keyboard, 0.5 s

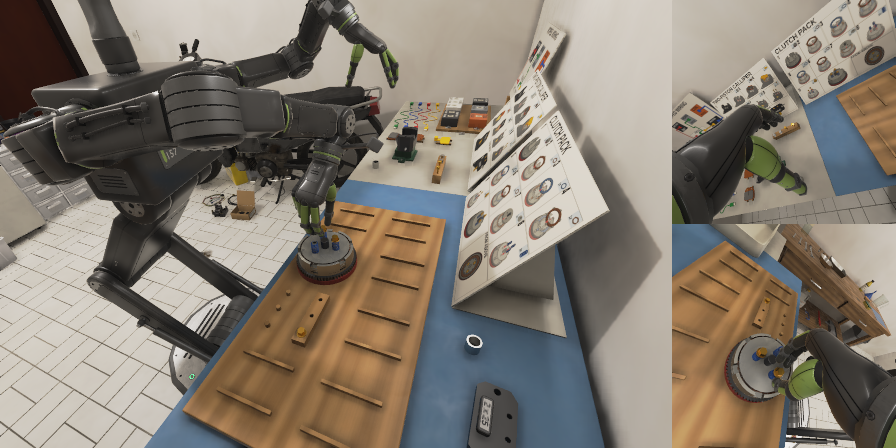R -56 402 532, 1 100 0, -55 0 -84, 22, tips 15 28 125, 24 66 125, 7 66 125, -10 40 66, -21 39 59. L 79 188 865, 0 100 0, -97 0 24, 96, tips 15 12 123, 21 -106 124, 4 -106 125, -13 -107 122, -28 -104 102. Base. Camera 505, -4 60 80, 100 7 0

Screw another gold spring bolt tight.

R> q15
